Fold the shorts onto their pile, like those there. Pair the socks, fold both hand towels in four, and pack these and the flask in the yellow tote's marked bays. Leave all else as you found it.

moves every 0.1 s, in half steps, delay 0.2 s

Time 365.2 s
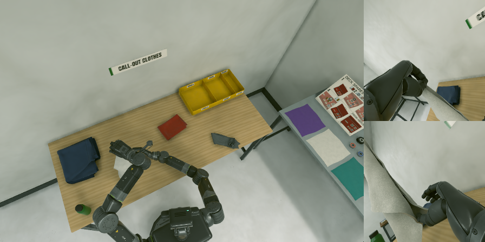C562 R429888380414503450454455576043t515518624i521575625m504576625r487576622l473578609e549902349 L424798365456585529571553454000t513448619i517443625m504440625r488447622l473444609e424788272

hold
hold
hold
hold
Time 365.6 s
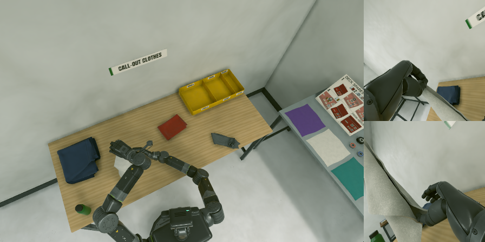C562 R429888380414503450454455576043t515518624i521575625m504576625r487576622l473578609e549902349 L424798365456585529571553454000t513448619i517443625m504440625r488447622l473444609e424788272

hold
hold
hold
hold
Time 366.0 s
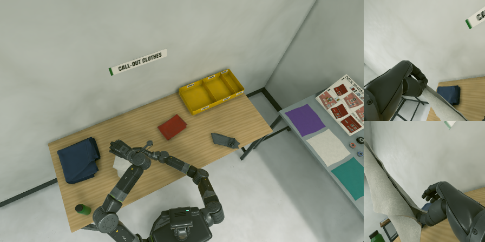C562 R429888380414503450454455576043t515518624i521575625m504576625r487576622l473578609e549902349 L424798365456585529571553454000t513448619i517443625m504440625r488447622l473444609e424788272

hold
hold
hold
hold
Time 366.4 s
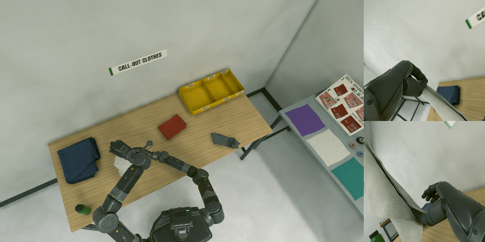C562 R429888380414503450454455576043t515518624i521575625m504576625r487576622l473578609e549902349 L424798365456585529571553454000t513448619i517443625m504440625r488447622l473444609e424788272

hold
hold
hold
hold
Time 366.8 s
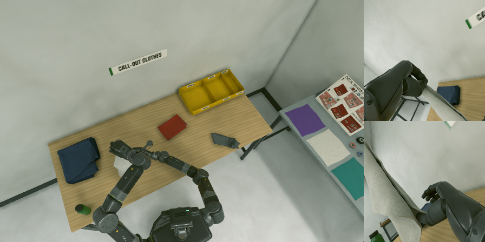C562 R429888380414503450454455576043t515518624i521575625m504576625r487576622l473578609e549902349 L424798365456585529571553454000t513448619i517443625m504440625r488447622l473444609e424788272

hold
hold
hold
hold
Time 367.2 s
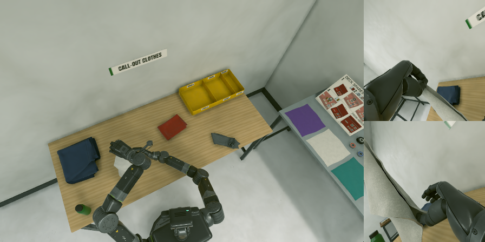C562 R429888380414503450454455576043t515518624i521575625m504576625r487576622l473578609e549902349 L424798365456585529571553454000t513448619i517443625m504440625r488447622l473444609e424788272

hold
hold
hold
hold
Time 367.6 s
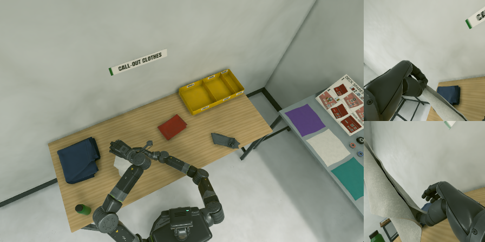C562 R429888380414503450454455576043t515518624i521575625m504576625r487576622l473578609e549902349 L424798365456585529571553454000t513448619i517443625m504440625r488447622l473444609e424788272

hold
R498496496
R493496496
R492494494
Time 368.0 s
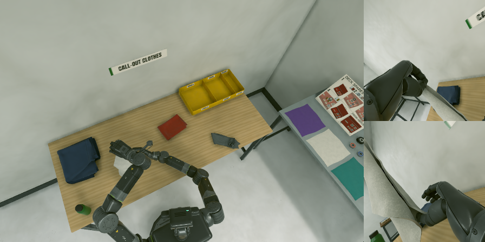C562 R428888380414503450454455576043t515518624i521575625m504576625r487576622l473578609e549902349 L424798365456585529571553454000t513448619i517443625m504440625r488447622l473444609e424788272

R493494496
hold
hold
hold
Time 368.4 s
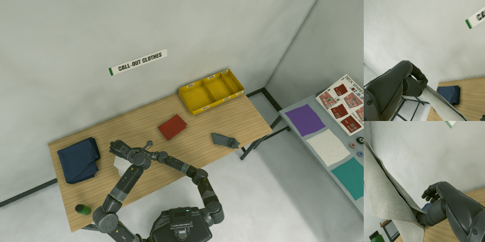C562 R427888379414503450454455576043t515518624i521575625m504576625r487576622l473578609e547902349 L424798365456585529571553454000t513448619i517443625m504440625r488447622l473444609e424788272

hold
R501498498t500501500r500495500l500496500
R502498497t501509499i500496500m500498500l500495500
R503500495t500502500i500499500r500498500l500498500
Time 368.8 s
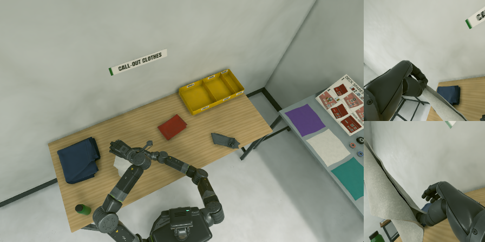C562 R427888379414503450454455576043t515518624i521575625m504576625r487575622l473577609e547902349 L424798365456585529571553454000t513448619i517443625m504440625r488447622l473444609e424788272

R503500495t500504500i500496500m500495500r500496500l500496500
Ri500496500m500495500
R503498495t500503500m500495500r500495500l500495500
R502500494t500503500i500496500m500495500
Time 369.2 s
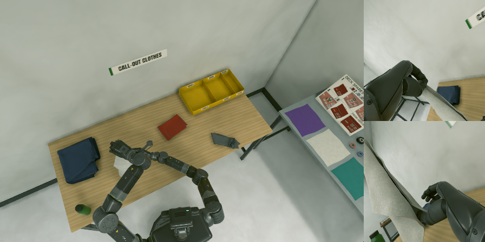C562 R427888379414503450454455576031t515524624i521570625m504570625r487569622l473571609e548902349 L424798365456585529571553454000t513448619i517443625m504440625r488447622l473444609e424788272

R502500494t500503500i500496500m500495500r500496500l500495500
Rt500503500i500496500m500496500
R503498495t500504500i500496500m500495500r500496500l500496500
R503500495i500496500
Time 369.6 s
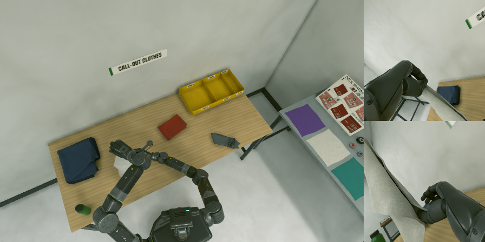C562 R428888378414503450454455576024t516527624i521566625m504565625r487565622l473567609e548903349 L424798365456585529571553454000t513448619i517443625m504440625r488447622l473444609e424788272

R503500495t499504500i500496500m500496500r500496500l500496500
R503498495t499504500i500496500m500497500
R503498495t500504500i500496500m500496500r500495500l500495500
R503500495t500504500i500496500
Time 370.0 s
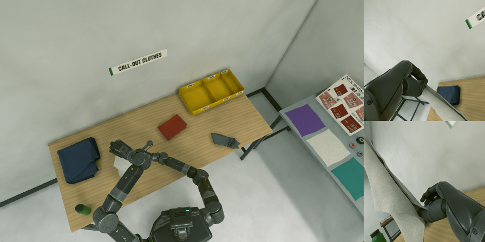C562 R428889377414503450454455576013t515532624i521560625m504559625r487560622l473562609e549903349 L424798365456585529571553454000t513448619i517443625m504440625r488447622l473444609e424788272

Rt500504500i500496500m500495500r500495500l500495500
R502500497t500504500i500495500m500495500r500494500l500495500
R503498495t500504500i500495500m500495500r500494500l500495500
Rt500504500i500495500m500495500r500494499l500495500
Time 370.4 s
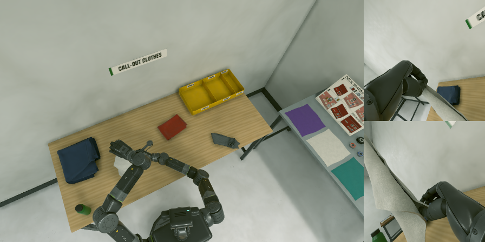C562 R428889377414503450454455576004t515537624i521556625m504554625r487555622l473556609e549904348 L424798365456585529571553454000t513448619i517443625m504440625r488447622l473444609e424788272

Rt500505500i500495500m500495500r500495499l500495500
Rt500506500i500494499m500494500l500496500
Rt500508499i500493498l500497500
Rt502519494i499489496m501494497
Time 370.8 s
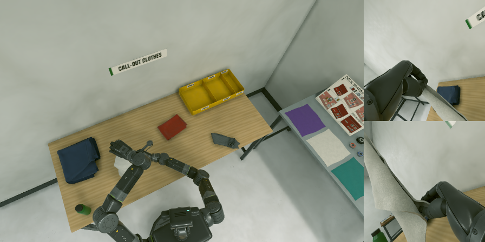C562 R429889377414503450454455576000t515537626i522552626m503550627r487548621l473550609e550904348 L424798365456585529571553454000t513448619i517443625m504440625r488447622l473444609e424788272

R501498498t504535484i497481491m501489493
Rt506545474i496475487m502486491
hold
Rt506542476m503488493
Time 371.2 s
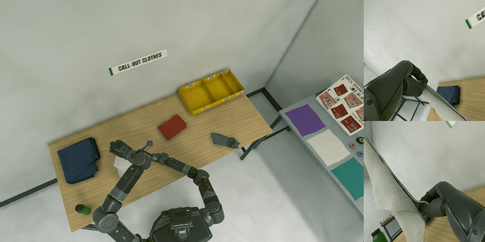C562 R429889377414503450454455576000t515540625i523552626m502549626r487547621l473549609e550904348 L424798365456585529571553454000t513448619i517443625m504440625r488447622l473444609e424788272

hold
Rm502487493
hold
hold
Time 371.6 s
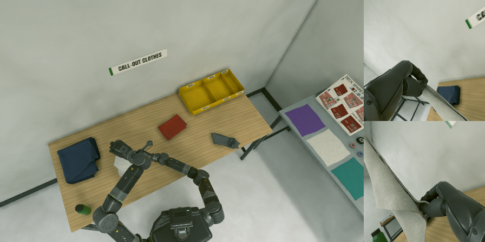C562 R429889377414503450454455576000t515541625i522552626m505549626r487547621l473549609e550904348 L424798365456585529571553454000t513448619i517443625m504440625r488447622l473444609e424788272

hold
hold
hold
hold
hold
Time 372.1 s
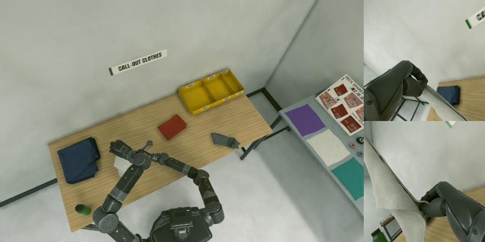C562 R429889377414503450454455576000t515540625i522552626m503549626r487547621l473549609e550904348 L424798365456585529571553454000t513448619i517443625m504440625r488447622l473444609e424788272

R511490502502502494500 L497494491500502500500
R523480506504504491500 L489494483499506497500
R535468509506508484500 L485492476501510496500
R541462508506510480500 L481492471502512494500
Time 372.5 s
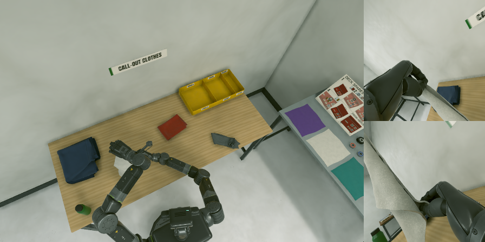C562 R431887378413507451454455576000t515540625i522552626m503549626r487547621l473549609e554902351 L423798364457585530571552453000t513448619i517443625m504440625r488447622l473444609e422788271

R549454509507512478500 L479492467502514494500
R555454508508512477500 L476494465502514494500
R557454509509512475500 L476494465501514491500e461512455
R555454508508512474500 L477496466501516491500
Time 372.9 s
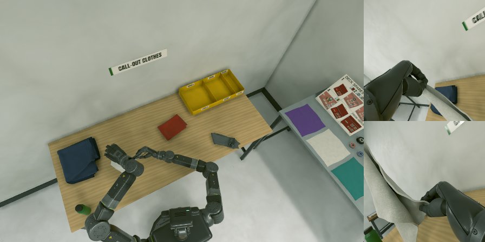C562 R441880380411523459453459578000t515541625i522552626m503549626r487547621l473549609e569885361 L419797358463586535568550447000t513448619i517442625m504440625r488447622l473444609e413790262

R557454504508512474500 L479498467500516493500
R558454503508512474500 L481502468500514493500
R561454502510512473500 L481510468498514492500
R562454500510512473500 L481522468498514492500
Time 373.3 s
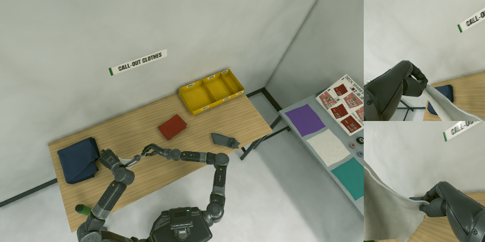C562 R453871382414541469454463580000t515541625i522552626m503549626r487547621l473549609e582856365 L414797351472588538565546440000t514448619i517442625m504440625r488447622l473444609e405794254

R563454496510510473500 L479532470499514490500
R562454493509510472500e531366453 L481542471499514490500
R560456492510512471500 L483550472497514491500
R555460489510512471500 L489552473498514492500
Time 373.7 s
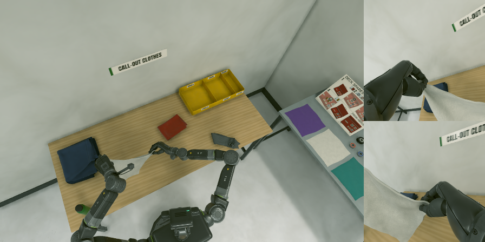C562 R466863382421558480454466582000t515541625i522552626m503549626r487547621l473549609e591827359 L411804345483590540561542433000t514448619i517442625m504440625r488447622l473444609e396802246

R549464487512510472500e503386430 L494552477498514492500e472538467
R545466487510510473500e497400428 L500550478498514492500
R540470486510510473500e498420434 L505552482497514491500
R538472487509508475500e505448448 L507556483497512491500
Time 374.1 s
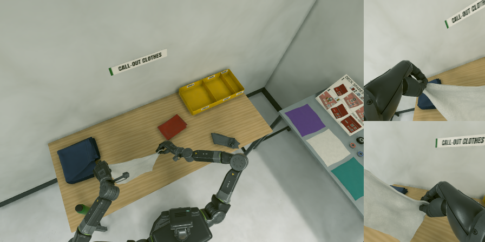C562 R479855380434575493456469584000t514541625i522552626m503549626r487547621l473549609e593804345 L410817340493591540555537425000t514448619i517442625m504440625r488447622l473444609e390810239

R534476484509508475500e510464459 L508560484496512492500
R534476484508508477500e509470461 L508562484496512492500
R531480482508506477500e505472463 L508564484496512492500i503522490
R528482483508506477500e504480472 L507566483496512492500
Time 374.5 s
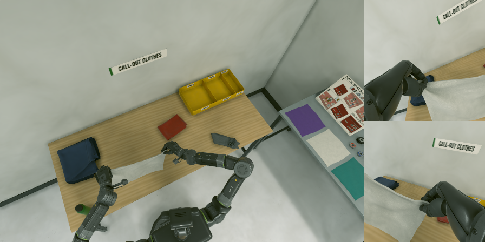C562 R486851378446584501456471585000t514541625i522552626m503549626r487547621l473549609e595795335 L411829337501593538551532420000t514448619i517442625m504441625r488447622l473444609e386818234

R523484484508508477500e504488483 L507564483497510493500
R518488483506508480500e503494492 L506560484497510493500
R513490487506506484500e501496496 L505550489497508493500
R510492492503504488500e499498497 L504536493498506496500
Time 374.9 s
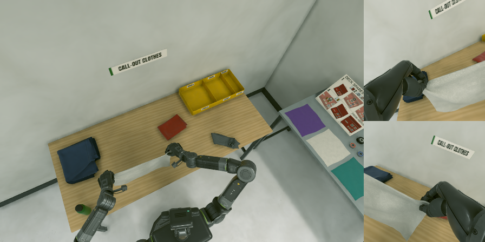C562 R492848374462592509456473586000t514541625i522552626m503549626r487547621l473549609e596792331 L413844333510593535546527415000t514448619i517442625m504440625r488447622l473444609e383826228

R506496494 L502518497
R504498498501500498500 L501506498
hold
hold
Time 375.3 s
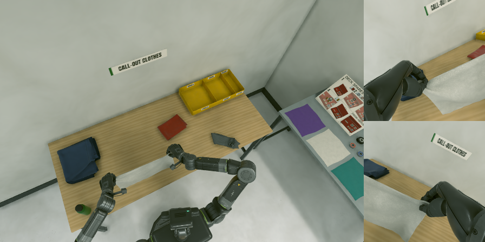C562 R493848373466593511456474586000t514541625i522552626m503549626r487547621l473549609e596792330 L413848332512593534544526414000t514448619i517442625m504440625r488447622l473444609e382829227

hold
hold
hold
R502498501
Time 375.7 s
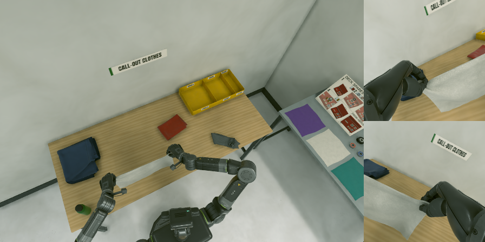C562 R493848373465593511456474586000t514541625i522552626m503549626r487547621l473549609e596792330 L413848332512593534544526414000t514448619i517442625m504440625r488447622l473444609e382829227

hold
hold
hold
hold
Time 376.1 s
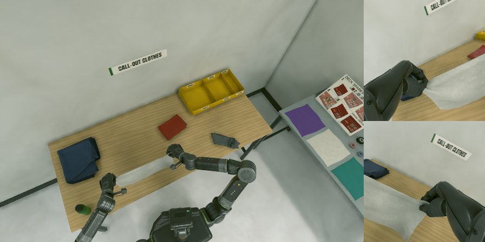C562 R493848374465593511456474586000t514541625i522552626m503549626r487547621l473549609e596792331 L413848332512593534544526414000t514448619i517442625m504440625r488447622l473444609e383829227

hold
hold
hold
hold
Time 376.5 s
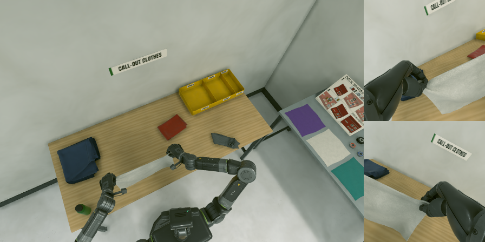C562 R493848374465593511456474586000t514541625i522552626m503549626r487547621l473549609e596792331 L413848332512593534544526414000t514448619i517442625m504440625r488447622l473444609e383829227

hold
hold
hold
hold
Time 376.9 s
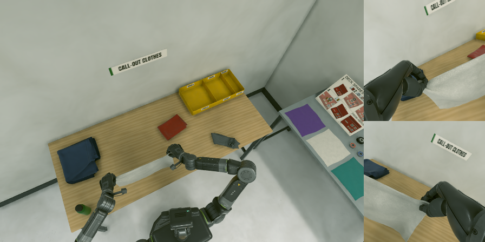C562 R493848374465593511456474586000t514541625i522552626m503549626r487547621l473549609e596792331 L413848332512593534544526414000t514448619i517442625m504440625r488447622l473444609e383829227

hold
hold
hold
hold
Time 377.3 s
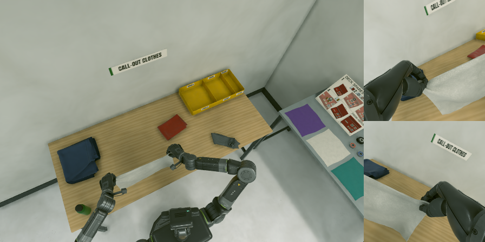C562 R493848374465593511456474586000t514541625i522552626m503549626r487547621l473549609e596792331 L413848332512593534544526414000t514448619i517442625m504440625r488447622l473444609e383829227

hold
hold
hold
hold
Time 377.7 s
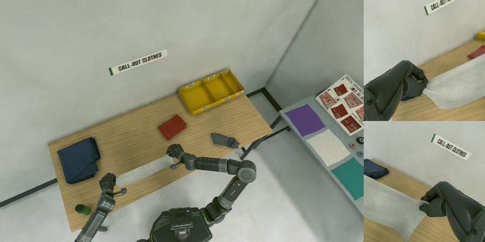C562 R493848374465593511456474586000t514541625i522552626m503549626r487547621l473549609e596792331 L413848332512593534544526414000t514448619i517442625m504440625r488447622l473444609e383829227

hold
hold
hold
hold
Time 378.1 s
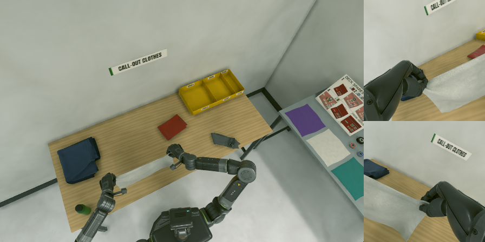C562 R493848374465593511456474586000t514541625i522552626m503549626r487547621l473549609e596792331 L413848332512593534544526414000t514448619i517442625m504440625r488447622l473444609e383829227

hold
hold
hold
hold
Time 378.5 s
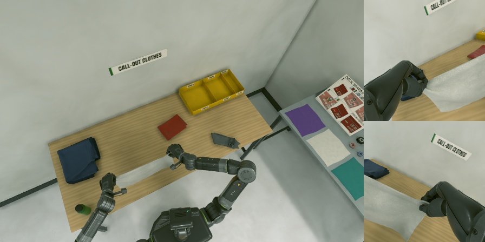C562 R493848374465593511456474586000t514541625i522552626m503549626r487547621l473549609e596792331 L413848332512593534544526414000t514448619i517442625m504440625r488447622l473444609e383829227

hold
hold
hold
hold
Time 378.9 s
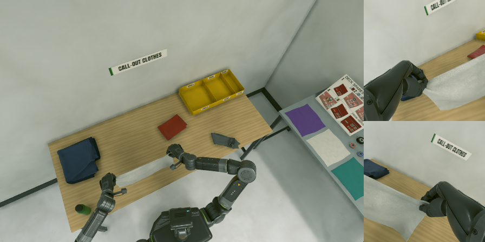C562 R493848374465593511456474586000t514541625i522552626m503549626r487547621l473549609e596792331 L413848332512593534544526414000t514448619i517442625m504440625r488447622l473444609e383829227

hold
hold
hold
hold
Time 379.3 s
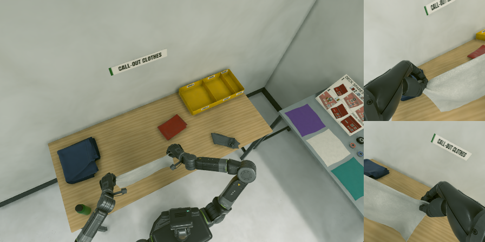C562 R493848374465593511456474586000t514541625i522552626m503549626r487547621l473549609e596792331 L413848332512593534544526414000t514448619i517442625m504440625r488447622l473444609e383829227

hold
hold
R502510501 L502510501
R502522501498500499500e499516519 L502522501
R501534503e502528533 L498534503498500499500
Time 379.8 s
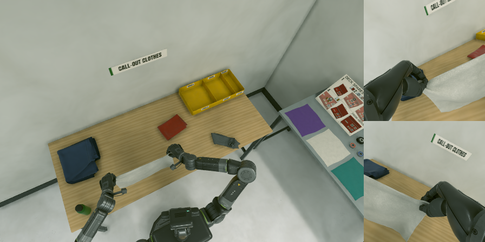C562 R493849374465593511456474586000t514541625i522552626m503549626r487547621l473549609e596792331 L413849332511593534544526414000t514448619i517442625m504440625r488447622l473444609e382830227

R498540506e502536540 L496540507
R498546511e498540542 L496546509498500499500
R496548514498500499500e496542543 L497546512
R494546516e496542543 L493544514498500499500
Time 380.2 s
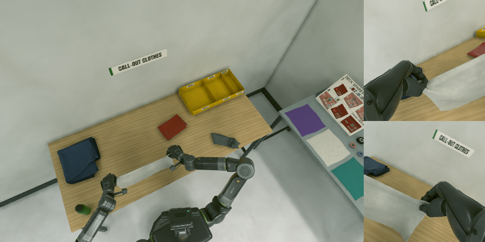C562 R492857375466594510456475586000t514541625i522552626m503549626r487547621l473549609e596799339 L412857334512593533544525414000t514448619i517442625m504440625r488447622l473444609e382832227

R495542518498500499500e495544540 L492540516
R492536523e493542536 L490536522498500499500
R488534528498500499500e487540534 L487534527
R484530535e485538533 L482530534
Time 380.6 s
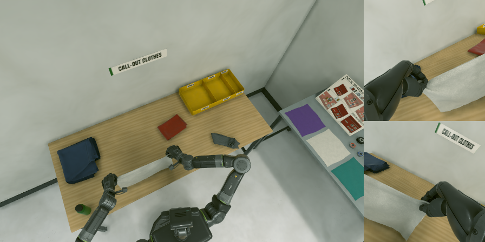C562 R490867379467594509455476586000t514541625i522552626m503549626r487547621l473549609e595808347 L410867338513594532545523414000t514448619i517442625m504440625r488447622l473444609e381834229

R482528538e481540533 L480528537498500499500
R480528542497500501500e479540532 L480528542
R478526543 L478526543
R480526544498500499500 L478526543500500500500
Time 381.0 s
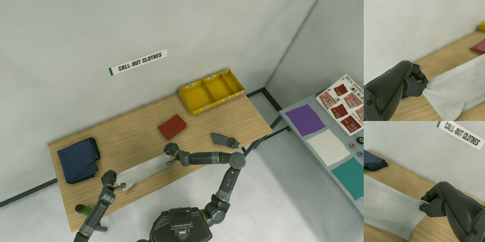C562 R486873387467594507455478587000t514541625i522552626m503549626r487547621l473549609e591816354 L407873346514594531545522413000t514448619i517442625m504440625r488447622l473444609e381834236

R478524543 L477526542498500499500
R480526542498500499500 L478526541
R481526540 L479526539497500501500
R482526538498500499500e470510513 L482524538497500501500
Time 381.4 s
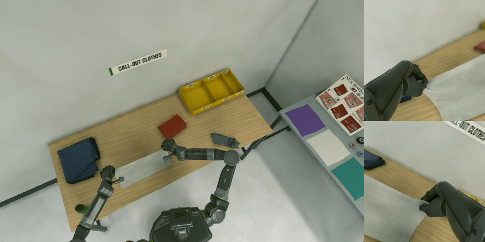C562 R481880397469595505455480587000t514541625i522552626m503549626r487547621l473549609e584820358 L401880356515594530545520413000t514448619i517442625m504440625r488447622l473444609e381835244

R482524538498500499500e466508511 L482524538497498498500e504496541
R482524538497500501500e463508512 L480526537
R482526538497502501500e465514513 L480526537498500499500
R483526539497502498500 L480526537497500501500
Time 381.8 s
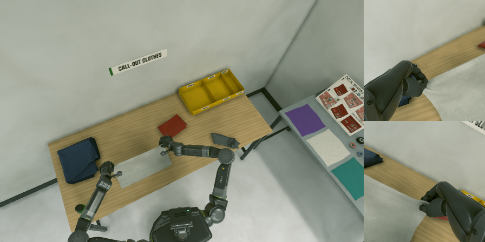C562 R477886406469595503455482587000t514541625i522552626m503549626r487547621l473549609e577822361 L397886365516595527545518413000t514448619i517442625m504440625r488447622l473444609e382835252

R482524538e468528515 L480524537498500499500
R482524538498500499500e469540518 L482524538497500498500
R482526538498500499500e468538515 L482524538
R483526539498500499500e463530512 L482526538498500499500
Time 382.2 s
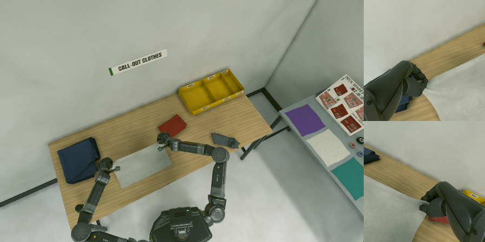C562 R472892414471596501455485588000t514541625i522552626m503549626r487547621l473549609e570828364 L392892373517595525545515412000t514448619i517442625m504440625r488447622l473444609e384837261

R481524540497500501500e460524510 L479526539498500499500
R481524540498500499500e457526507 L479524539497500501500
R481522540498500499500e458528506 L479522539497498501500
R483526539498500499500 L480526537498498499500
